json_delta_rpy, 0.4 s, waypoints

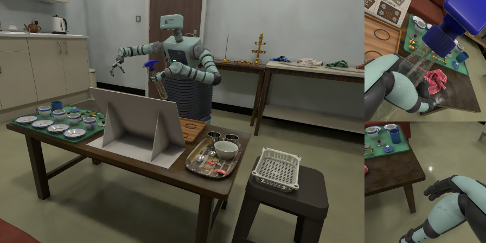R 608 -261 183, 10 63 -77, 86 -45 -25, 75, tips 13 -4 105, 18 83 105, 3 83 105. L 665 155 214, 29 -91 -30, -83 -39 39, 0, tips 6 -25 104, 15 -25 80, 5 -26 65. Base. Camera 1710 1252 497, -74 -57 -36, -62 78 6

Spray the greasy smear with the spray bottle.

{"right": {"position": {"x": 20.7, "y": 43.4, "z": 4.0}, "rotation": {"roll": 13.1, "pitch": 2.1, "yaw": -9.9}, "thumb": {"thumb_x": 0.1, "thumb_y": -0.2, "thumb_z": -0.5}, "index": {"index_x": -0.1, "index_y": -0.5, "index_z": -0.2}, "middle": {"middle_x": -0.1, "middle_y": 1.1, "middle_z": 0.0}}, "left": {"position": {"x": 1.0, "y": -88.8, "z": -18.8}, "rotation": {"roll": 1.3, "pitch": 5.3, "yaw": -2.5}, "thumb": {"thumb_x": 1.1, "thumb_y": -3.8, "thumb_z": -0.1}, "index": {"index_x": -0.5, "index_y": 2.4, "index_z": -2.9}, "middle": {"middle_x": 0.4, "middle_y": -0.5, "middle_z": -4.7}}, "base": {"forward": -0.4, "left": -0.7, "turn_left": 0.0}}
